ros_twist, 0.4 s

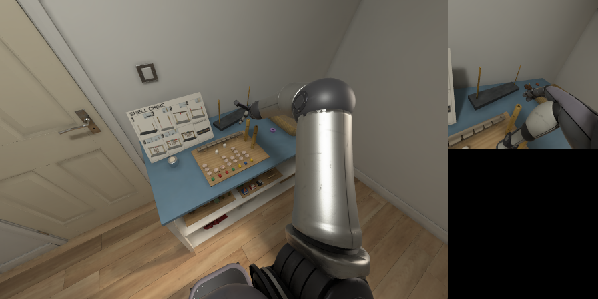R 657 -373 1067, 47 22 -85, 59 -80 12, 81, tips 13 -11 103, 20 89 104, 5 90 105, -9 34 56. Base. Head -23 47. Camera 124 -34 1502, 62 -27 -74, -39 -92 0

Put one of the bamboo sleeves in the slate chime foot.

twist: {linear: {x: -0.064, y: -0.125, z: -0.007}, angular: {x: 0.25, y: -0.10, z: -0.76}}
gripper: {position: 0.081}
thumb: {thumb_x: 0.000, thumb_y: 0.000, thumb_z: 0.000}
index: {index_x: 0.000, index_y: 0.000, index_z: 0.000}
middle: {middle_x: 0.000, middle_y: 0.000, middle_z: 0.000}
ring: {ring_x: 0.000, ring_y: 0.000, ring_z: 0.000}
cmd_vel: {linear: {x: 0.000, y: 0.000}, angular: {z: 0.000}}
head: {pan: 0.00, tilt: 0.00}
